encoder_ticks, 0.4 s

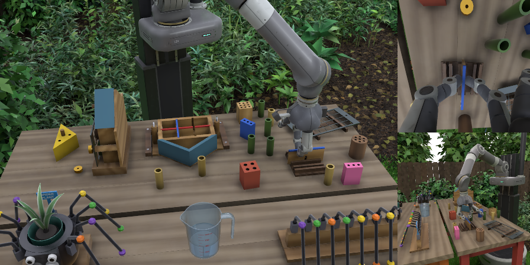R joints 2 64 27 74 -45 61 -147, 689 161 69, -6 2 -100, -94 33 7, 2, tips 0 -14 176, 30 121 161, 0 11 178, -30 123 158. Torso joints 849. Base. Camera 1534 -568 863, -76 34 -56, 43 90 -4
2076,2774,2352,2888,1540,2744,372,2,0,-14,176,30,121,161,0,11,178,-30,123,158,849,0,0,2048

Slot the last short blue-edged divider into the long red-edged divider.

2078,2758,2355,2895,1542,2754,371,0,0,-4,171,30,110,169,0,-6,170,-30,110,168,849,0,0,2048
